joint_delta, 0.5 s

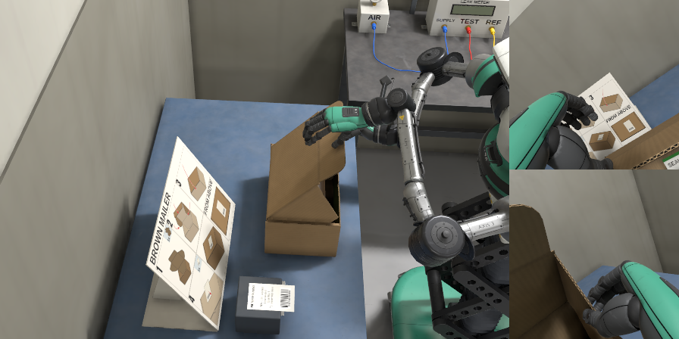R joints 54 55 -75 132 -24 -87 153, 526 -151 180, 86 35 -38, 46 -84 27, 0, tips 15 38 124, 21 55 125, 4 50 125, -12 50 121, -27 49 109. L joints 94 31 -65 113 38 -95 67, 550 34 340, 37 -2 -93, -93 0 -37, 58, tips 15 -11 125, 21 -84 126, 4 -85 126, -13 -85 122, -28 -87 110. Torso joints 239. Base. Camera 641 1223 1433, 5 -70 -71, -100 -7 1

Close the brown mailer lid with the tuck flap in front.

R502499500497505505494500t494519492i500488496m500496497r500499500l500501501 L449526475569459497542505t500506500i500500500m500500500r500500500l500500500 B500500500
